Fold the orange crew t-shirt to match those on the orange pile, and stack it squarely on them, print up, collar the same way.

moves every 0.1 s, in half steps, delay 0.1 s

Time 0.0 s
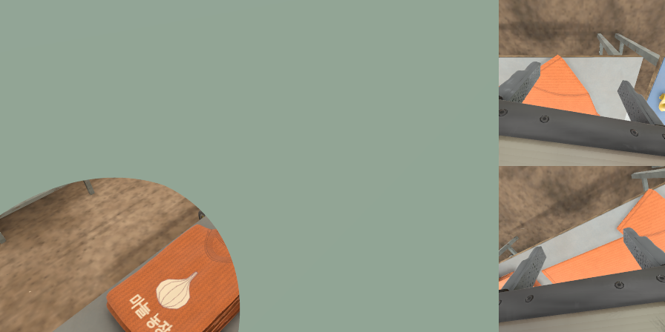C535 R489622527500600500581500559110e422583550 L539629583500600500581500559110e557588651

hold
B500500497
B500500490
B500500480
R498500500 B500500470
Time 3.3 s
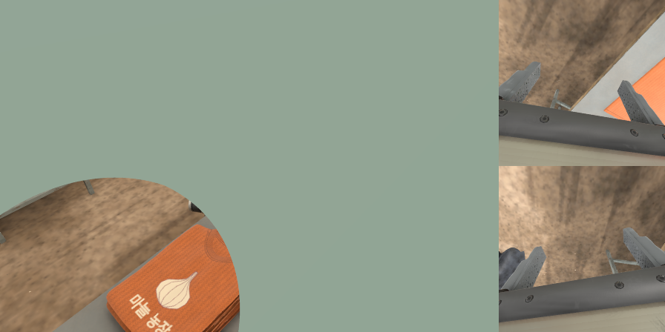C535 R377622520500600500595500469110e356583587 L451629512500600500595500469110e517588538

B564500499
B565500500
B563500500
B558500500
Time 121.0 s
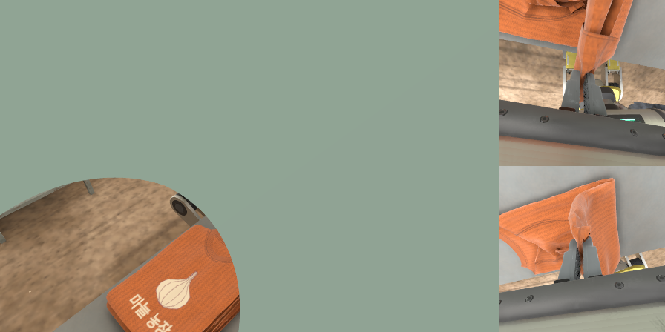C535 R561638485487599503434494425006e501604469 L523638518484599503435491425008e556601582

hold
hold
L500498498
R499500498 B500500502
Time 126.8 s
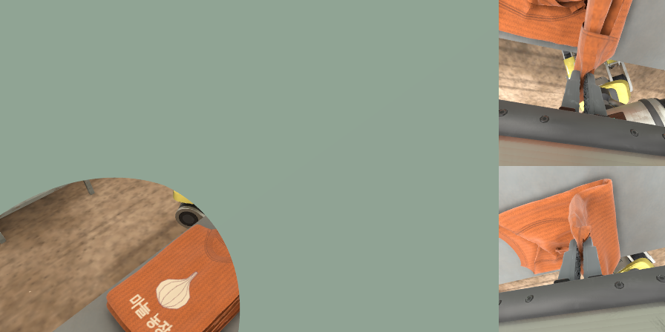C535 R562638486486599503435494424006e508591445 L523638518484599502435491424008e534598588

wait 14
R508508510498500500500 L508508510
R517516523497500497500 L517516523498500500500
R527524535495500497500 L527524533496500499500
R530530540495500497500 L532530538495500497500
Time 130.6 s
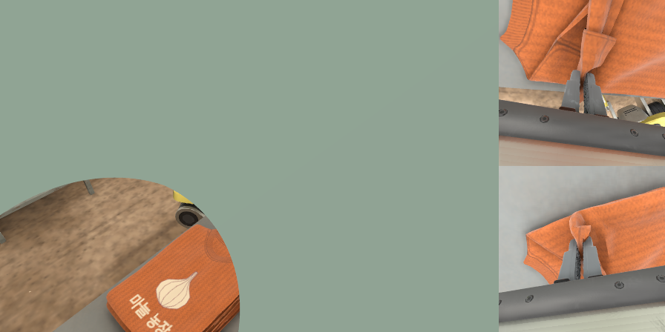C535 R588680519495599486435486426006e532621486 L550680551489598487435483426008e533628627

hold
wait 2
R500500500500500500540 L500500500500500500540
R500500500500500500540 L500500500500500500540
R500500500500500500540 L500500500500500500539
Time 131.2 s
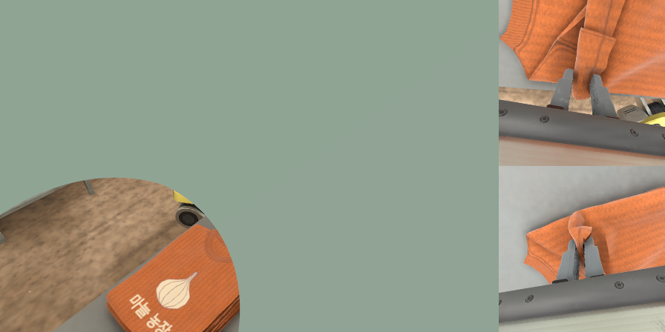C535 R588680519495599486435486426039e532621486 L550680551489598487435483426048e533628627

R500500500500500500525
hold
hold
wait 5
R500508498505500497500 L498506500505500495500
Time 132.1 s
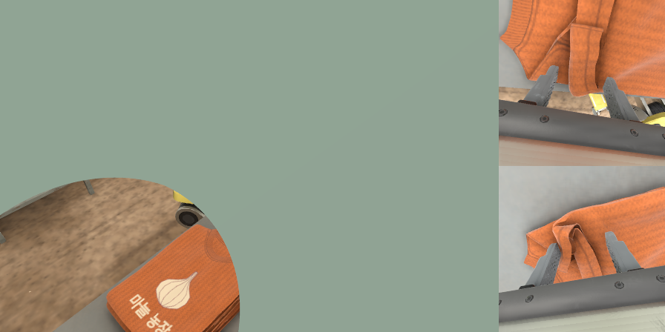C535 R588680519495599486435486426064e532621486 L549680551489598487435483426064e533628627

R499514498512500493500 L498514500513500489500
R497518497517500488500 L499518498518500484500
R497520497520500484500 L499520498521500482500
R498518500523500483500 L500520500523500481500
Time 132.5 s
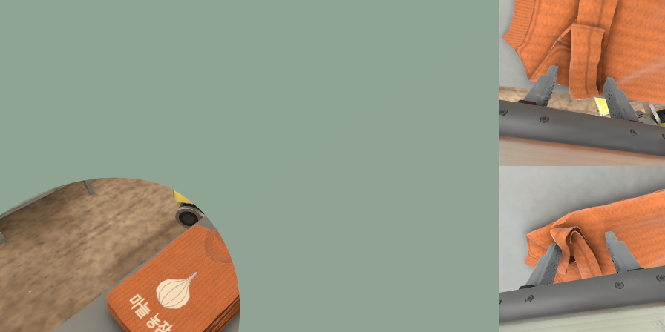C535 R588684519502600496434498425064e532617474 L549683551498600497434496425064e535625622

R501516504523500483500 L503516503523500481500
R506508510518498486500 L508508510518500486500
R513500515513498491500 L514500518513500491500
R519498523510500492500 L521498525508500492500
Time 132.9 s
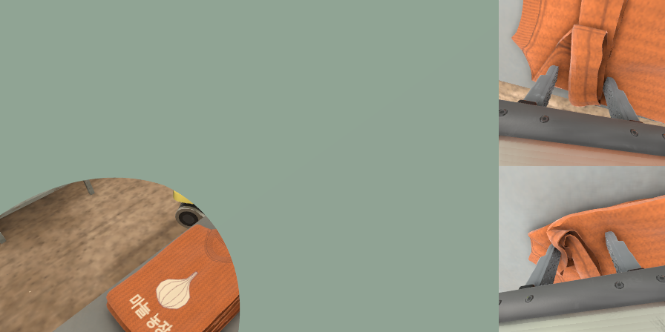C535 R589686520514598510436517425064e531616465 L550686553510599512435516426064e537623617

R524498528510500494500 L526498529508500492500
R526498531508500494500 L526498531508500494500
R524498528508500492500 L526496529508500494500
R523496526511500490500 L524496528508500494500
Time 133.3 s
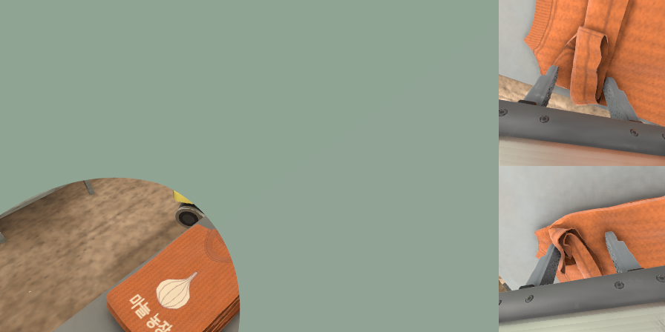C535 R594686526519597517437525427064e532618469 L556686559516597518436524427064e536623620

R523498526510500492500 L524498528508500494500
R523498526510500492500 L522498528508500494500
R522498528508500492500 L523498526508500494500
R523498526508500492500 L523498526508500494500
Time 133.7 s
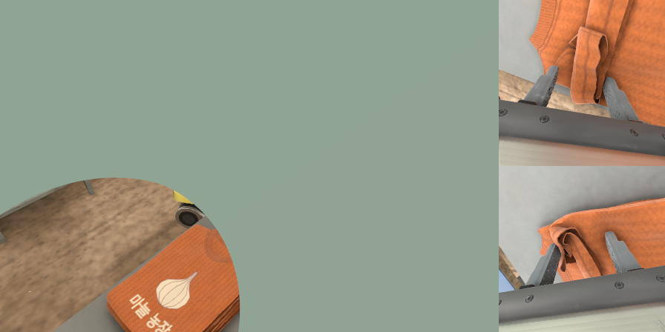C535 R599685532525594524438534429064e533621471 L561685565520595523438531428064e535623622

R521500524508500494500 L523498526508500494500
R518500521508500494500 L518498521505500495500
R513500515505500495500 L513500515505500497500
R506500508 L508500508
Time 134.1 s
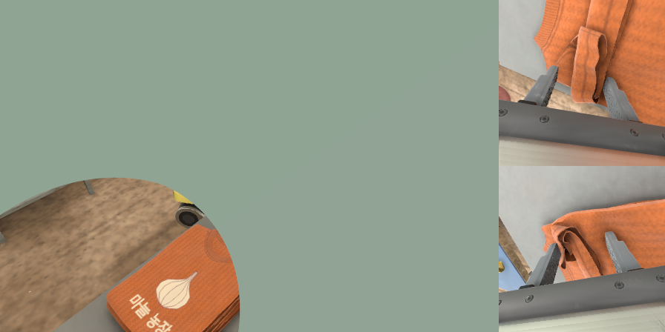C535 R603684537529591529440541431064e534623474 L565684570524593527439536430064e534623624

hold
hold
hold
hold
R499484498500500502493 L498484500498500501500e493486503
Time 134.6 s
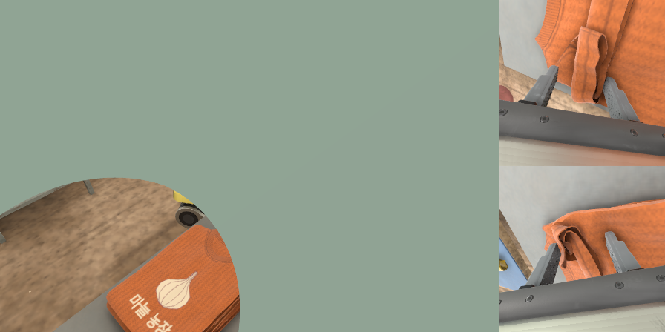C535 R603684537530591529440541431064e534623474 L566684570524593528439537430064e534623624

R496466493497502503500 L499466498495500503500
R487458487492502506493 L499462498493500504500
R477458482489500510500 L497466497492500506500
R465462475491498512493 L497470497490500508500
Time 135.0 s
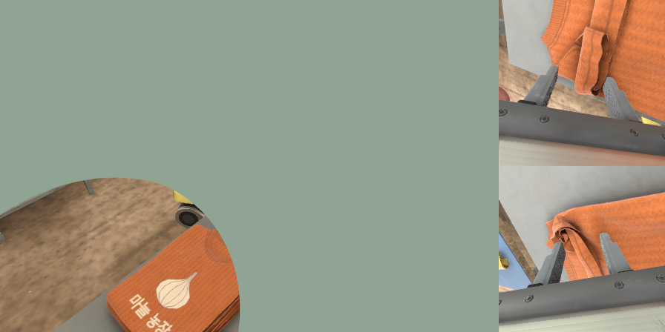C535 R600676535525594524438535430050e532618474 L565677570521595524438532429064e531620625

R454466467491500512500 L499472498490500508500
R445472462489500514493 L499478498490500508500
R439478461489498514500 L497484497490500508500
R442486459489498512493 L497488497492500508500
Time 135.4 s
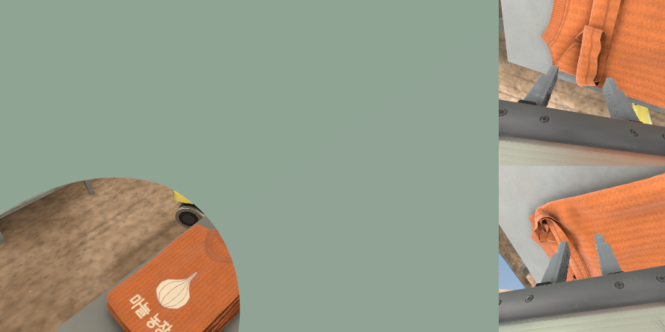C535 R589670527516597517436523427036e529611467 L565672569515598516436522426064e530619627

R443492462491500510500 L497490497492500508500
R440500467491500510493 L499492498494500507500
R436506468492500508500e477472466 L497494497495500503500
R431510471492500506493e475472465 L495494497497500503500
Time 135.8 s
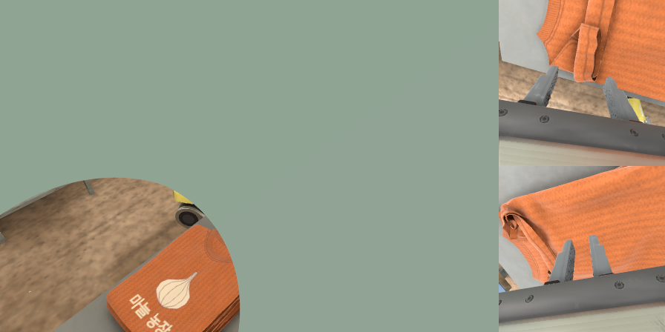C535 R575669519509599511435514426022e524604459 L564670568511599511435515426064e529620628

R428514473494500507500e477476466 L495494497497500503500
R430518475494500507497 L497494497498500501500
R431520478492500506500 L494496499498500501500
R437522481492500506500 L494498499495500503500
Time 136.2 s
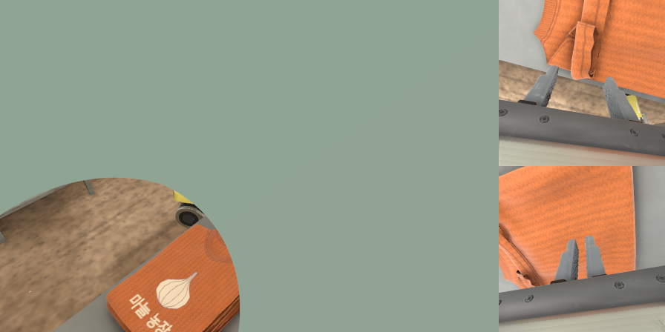C535 R560673514505600506434508425012e519600452 L563669568509599509435513425064e529619628

R444524483492500506500 L497498497495500503500
R458528486494500507500 L499498498497500503500
R470530489495500505500 L498498500
R481544491497500503500 L498500500500500502500
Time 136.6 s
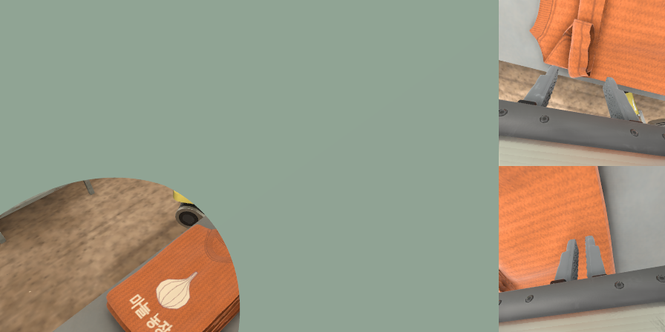C535 R550679511501600501434502425012e518599450 L562668567506600507434509425064e528620629

R487554493
R493550496
R498538500
R500522500
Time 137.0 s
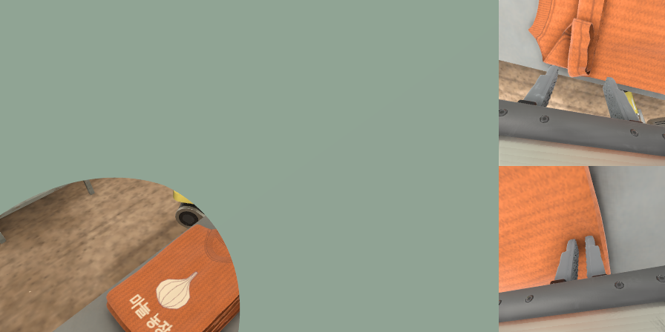C535 R548689510500600501434501425012e521602451 L562668567506600507434509425064e528620629

hold
hold
hold
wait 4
R492504490
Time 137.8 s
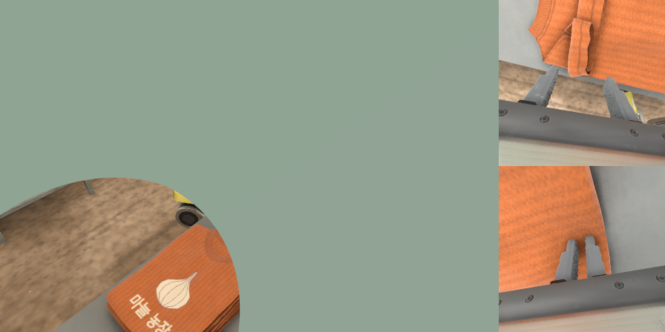C535 R548690510501600501434501425012e521603451 L562668567506600507434509425064e528620629

R482504479
R475504467
R470504462
R468506460
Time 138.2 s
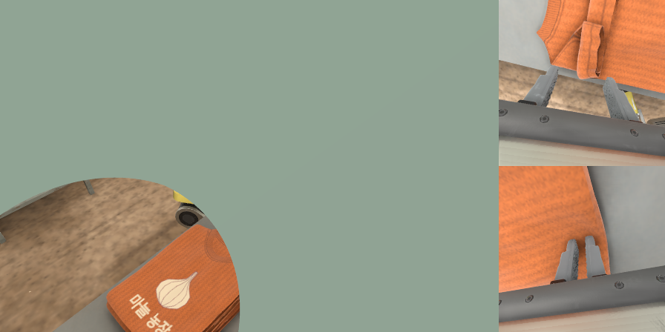C535 R543690504501600501434501425012e517601445 L562668568506600507434509425064e528620629

R467504459
R467504459
R467504459
R467504459
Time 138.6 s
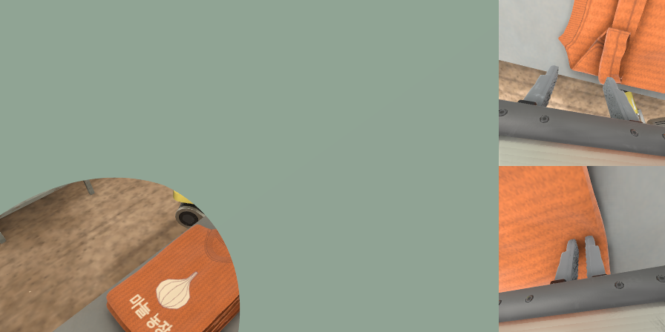C535 R537690496501600501434501425012e511600437 L562668568506600507434509425064e528620629

R467504459
R467504459
R467504459e473522450
R467504459e472536444
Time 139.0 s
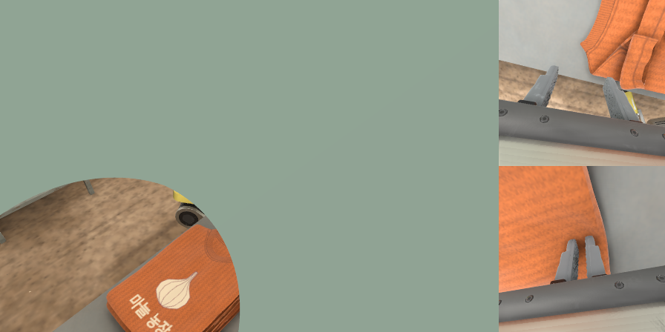C535 R530690488501600501434501425012e505602427 L562668568506600507434509425064e528620629

R467504459e468538443
R467504459e467540447
R468504460e464540450
R475504465e468530464
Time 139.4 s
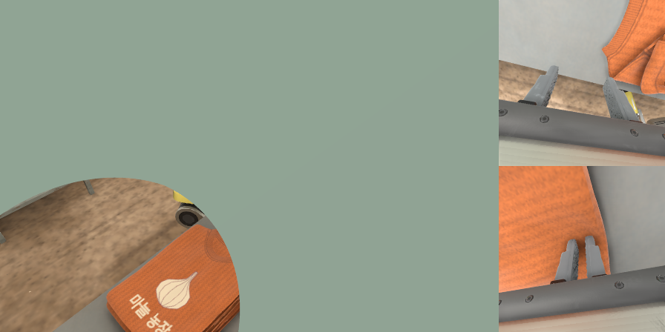C535 R523690479501600501434501425012e497610416 L562668567506600507434509425064e528620629

R481504475
R489504487
hold
hold
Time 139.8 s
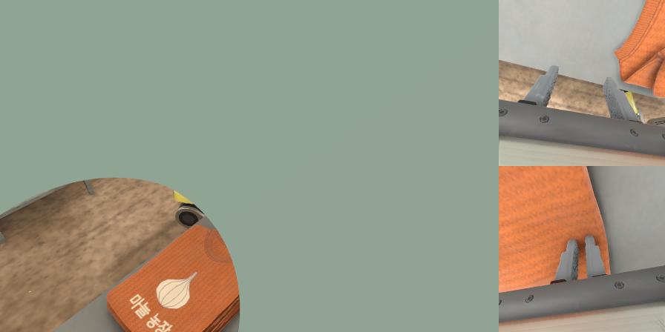C535 R520690476501600501434501425012e493612412 L562668568506600507434509425064e528620629

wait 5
R500486498500500502540 L491502487
R504468499500500500540 L480502473
R512456503502498499540 L472502462500500498500
R519454505502498499500 L470502460
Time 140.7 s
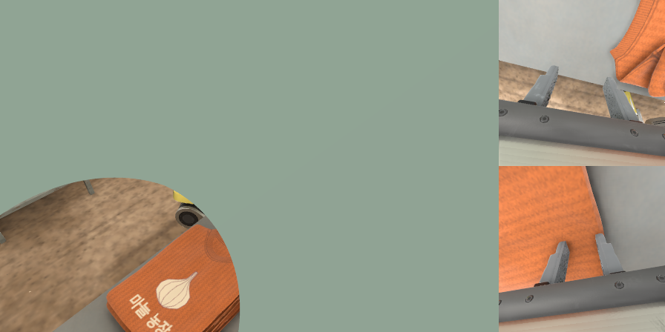C535 R521685476501600501434501425063e492611412 L559669564506600507434509425064e530619626

R527464508502500499500 L472502462502500499500
R532474512502500499500 L475504467
R539482517503500497500 L478504470e509486480
R546484521 L480504473500500500500
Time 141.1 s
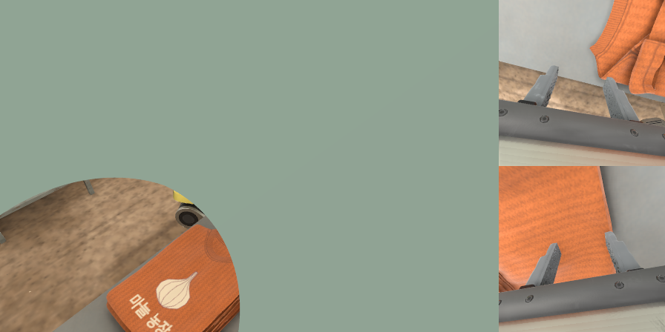C535 R527678478502600503435504424063e494608415 L553669556507599508435511425064e533616621

R554486525502500499500 L481504475
R559488526502500499500 L483504477500500498500
R561488529503500497500 L485504478
R562490533503500497500e538490540 L485506478
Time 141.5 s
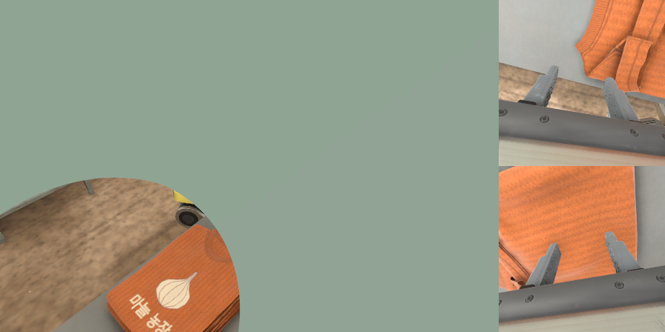C535 R540675484503600505435506425063e502606422 L549670550508599509435512425064e535615617

R562494533503500497500e537490542 L485506478502500500500
R562496533 L485506478502500499500
R558496534503500497500 L485506478
R553498535 L484508480
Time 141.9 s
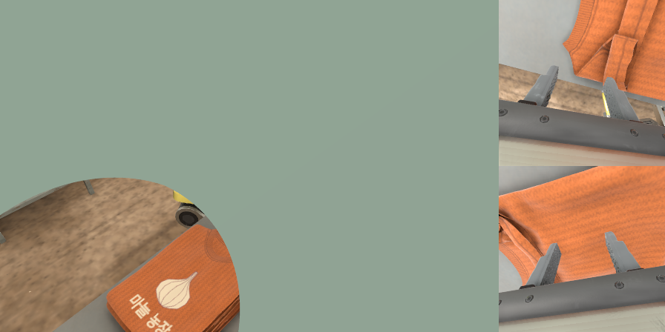C535 R553673491505600506435508425063e511605431 L546671545509599510435514425064e537613611

R555502538503500497500 L481508477502500500500
R557506538505500497500 L481510475502500499500
R558510541505500495500 L481512475
R558514541505500495500 L481514475500500498500
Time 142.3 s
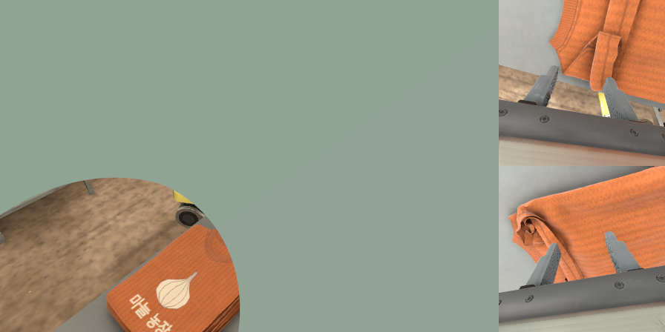C535 R566674499507599509435511425063e519608440 L542673540510599511435515426064e539612605

R551520537503500495500 L483516477502500499500
R542524531503500497500 L486520482502500499500
R528530521503500497500 L490528489
R514534511503500497500 L495534495
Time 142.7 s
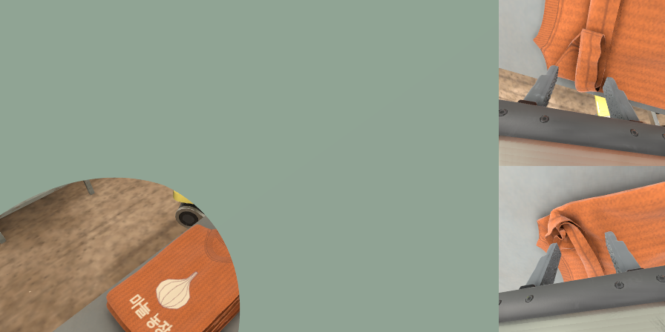C535 R576678507509599511435515425063e525612447 L538677536511599513435517426064e541613600

R505536503 L499536496
R502534500 L499534498
R500520500 L500520500
R500506500
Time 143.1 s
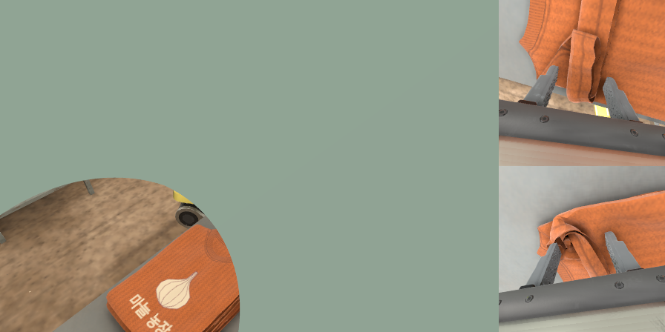C535 R577686508511599512436516425063e526615447 L537685535511599513435517426064e542616598

L500500500
hold
hold
R503500505 L503500505
R508498508 L508500508
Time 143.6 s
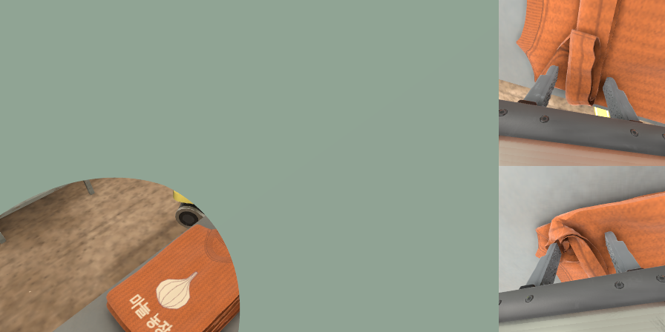C535 R577686508511599512436516425063e526615448 L538685535511599512435517426064e542616599

R511498513 L511500513502500499500
R513498515502500500500 L513500515e495494513
R512498517 L512500517
R513496515500502498500 L513500515
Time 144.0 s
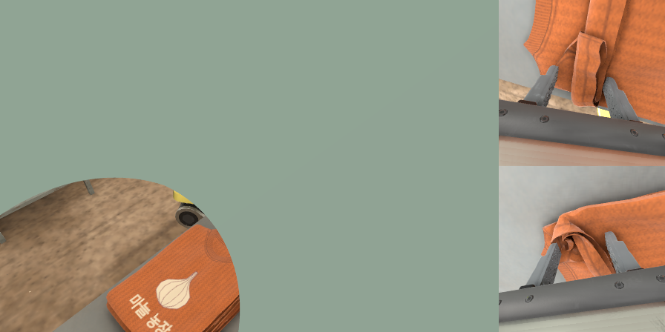C535 R580686511510599513435517426063e528616451 L540685538512598513435518426064e541616602

R511496513 L511500513
R510498509 L508500508
hold
hold
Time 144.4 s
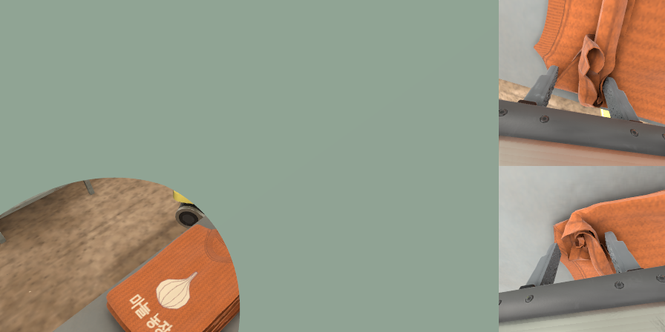C535 R582685513511599513435517426063e529617453 L542685541512598513435518426064e541617604

hold
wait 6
R503500505 L504500507
R506500510 L509500513
R509500513 L514500518
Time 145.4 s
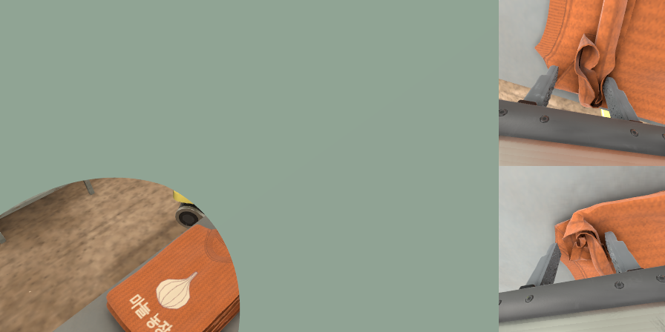C535 R583685514511598513435517426063e529617454 L543685542512598513435518426064e541617605

R511500513 L516500520
R513500515 L518500521
R512500517 L518502521
R513500515 L518502521
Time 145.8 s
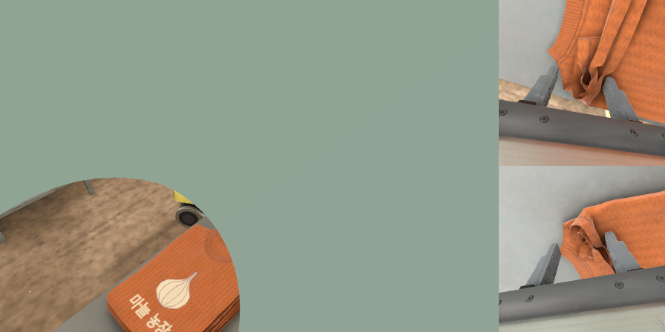C535 R585685517511599513435517426063e531618458 L546685546512598513435518426064e539618610

R513500515500498500500 L516500520
R515500516 L518500521
R514500518 L518500521
R514500518 L517500523
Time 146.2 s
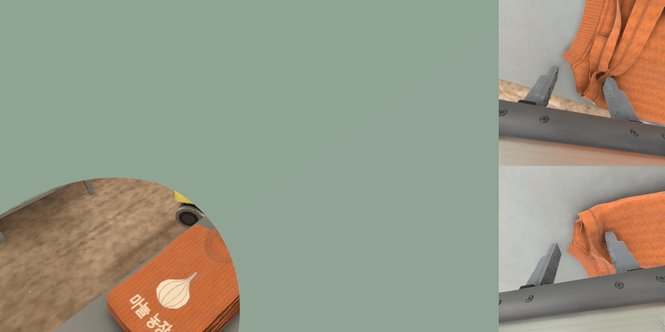C535 R588685521511599513435517426063e532620463 L550685550512598513435518426064e538619614

R515500516 L516500520
R511502513 L515502516
R508502510 L510502511
R505500505 L505500505
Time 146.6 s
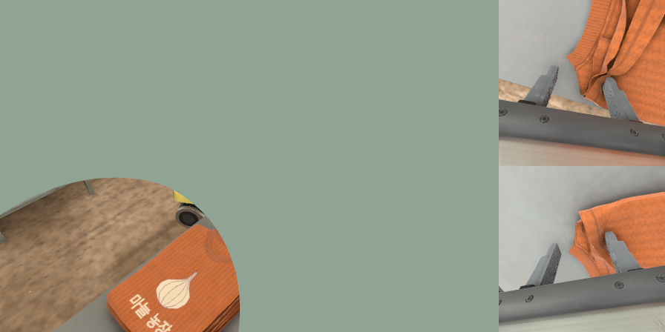C535 R591685524511599513435517426063e533622467 L554685554512598513435518426064e536620618

hold
hold
hold
L500500500
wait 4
R502480500500500498493 L503480503
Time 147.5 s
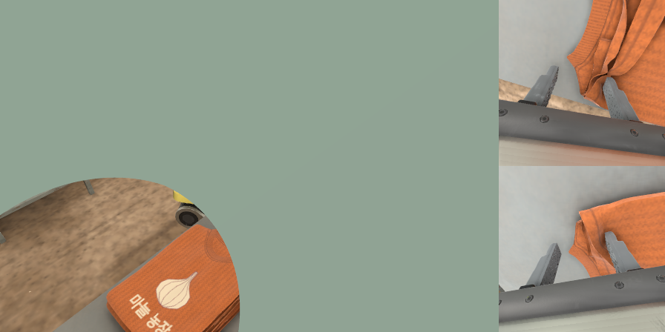C535 R591685524511599513435517426063e533622468 L554685555512598513435518426064e536620618

R500462500 L505460505
R497458495501502502493 L503458503
R492464490501502504500 L503468497
R481468477499500506493 L504476491
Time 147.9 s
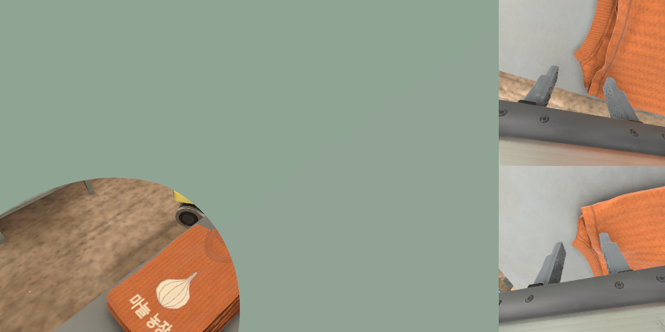C535 R591677523511598514435517426049e532618467 L555677555512598513435518426064e535617618

R467474465499498506500 L503480486500500502500e501484486
R456478451501498506493 L504484482
R447482444500500508500e473470434 L505488479
R440486441498500508493 L506490475
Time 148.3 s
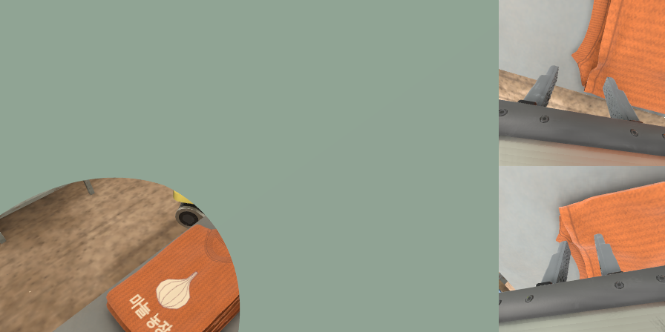C535 R581672513506599513434514426035e527612455 L556674551511599513435517426064e536614615

R437488438498500508500 L508490475
R438492440501498506493 L507494477
R439496446500498508500 L506498477
R437498454500500510493 L507498479
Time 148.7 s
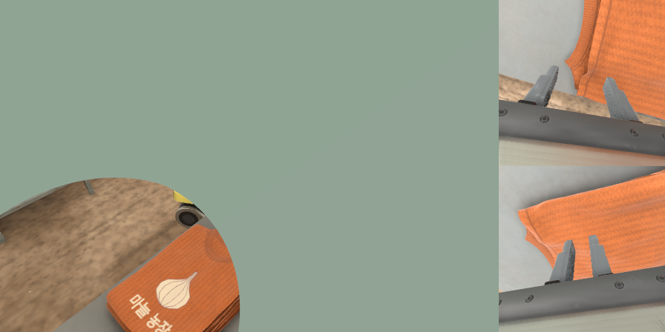C535 R567670501501599513435510425021e519609439 L557672546511599513435517426064e538614609

R437500460502500511500 L507500481
R433504463504500511500 L509502480
R426508464505498512500 L509504478
R422510465505498512500 L509504478
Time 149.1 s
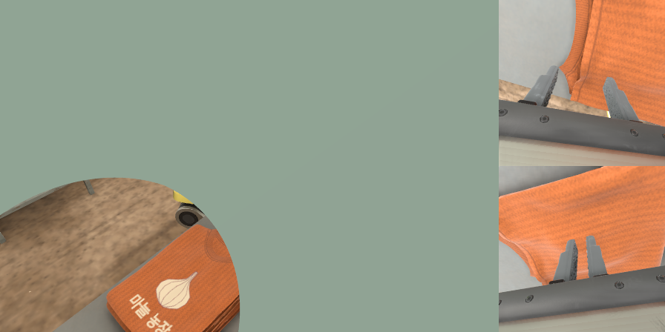C535 R552671492493598516434508425014e511610427 L559672541511599513435517426064e539614605

R421512469503500513500 L507506477
R423514471503500513497 L509506480
R426514474505498512500e458512459 L509508481
R431516478505500512500 L508510483
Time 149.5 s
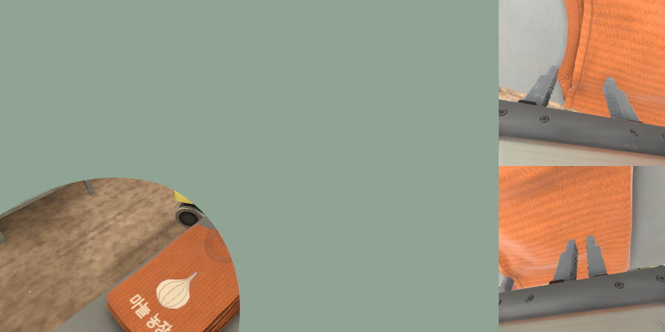C535 R535674486485597519434505425011e501613417 L561674537511599513435517426064e541614600

R439520481504500511500 L506510485
R450524484503498513500 L505512489
R462526487504498511500 L504516493
R473538492504500509500 L503526497
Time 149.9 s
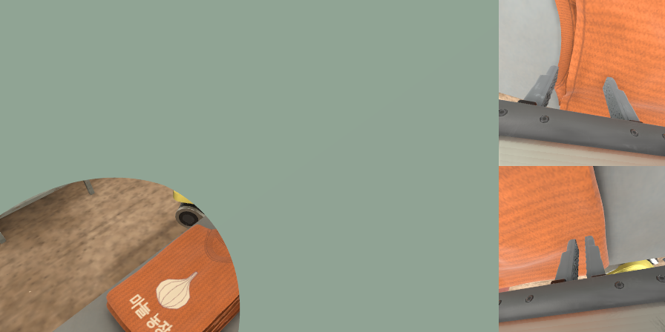C535 R524679482476595522434501425011e496617411 L562677534511599513435517426064e542616597

R485548494 L500534498
R492548498501500502500 L500538500
R496540499501500502500 L500532500
R498524500 L500518500
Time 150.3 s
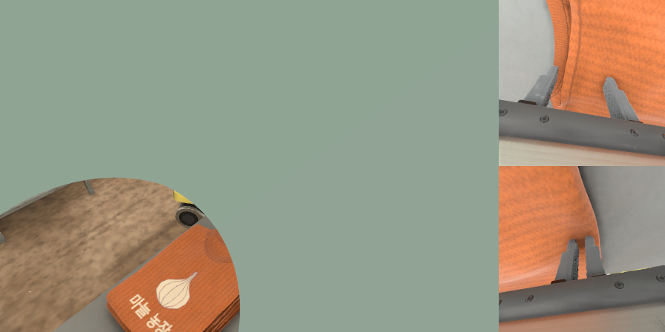C535 R521689482473593524434501425011e496622410 L562684534511599513435517426064e544619597

L500506500
hold
hold
R492504490
R484504480
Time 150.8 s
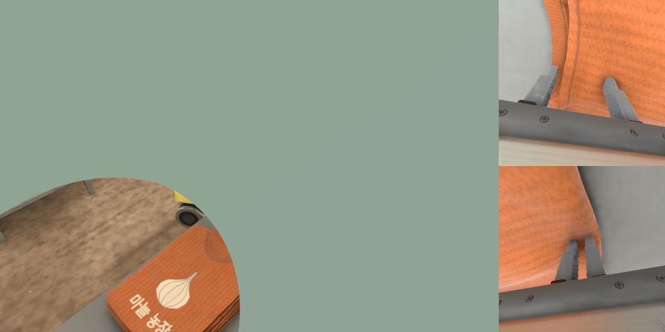C535 R521689482473593524434501425011e496622409 L562685534511599513435517426064e544619597

R478504470
R471504464
R470504462
R470504460
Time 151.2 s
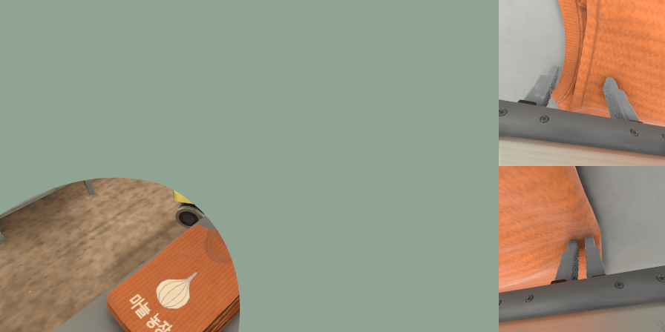C535 R516689475474593524434501425011e486626404 L562685534511599513435517426064e544619597

R470504460
R468504462
R468504462
R470504460
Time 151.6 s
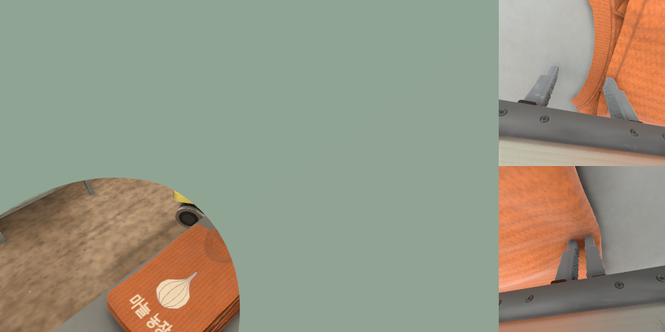C535 R510689467474593525434501425011e474632400 L562685534511599513435517426064e544619597

R470504460
R470504462
R476504470
R483504477
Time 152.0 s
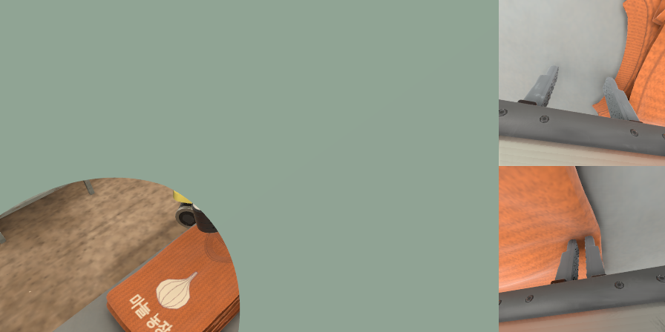C535 R504689459474593525434501425011e463639398 L562685534511599513435517426064e544619597

R489504487
hold
hold
hold
